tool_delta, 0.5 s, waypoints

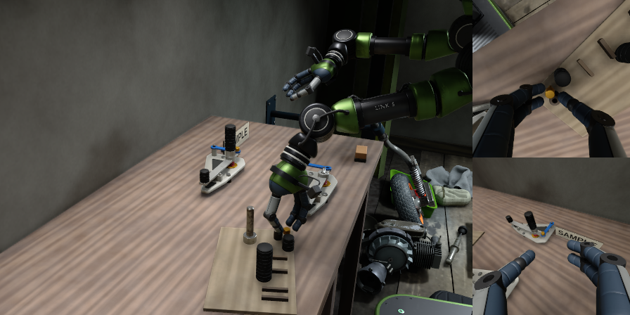R 169 384 1323, -81 57 -12, -15 0 99, 49, tips 0 -34 145, 12 33 146, -12 33 146. L 112 545 845, 1 100 0, -83 0 -56, 20, tips 0 19 145, 12 -18 147, -12 -18 146. Base. Camera 596, 0 41 91, 100 0 0

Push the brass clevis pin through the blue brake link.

R500500500500500500501t500499500i500500500m500500500 L500500508500500500494t500495500i500505500m500505500 B500500500
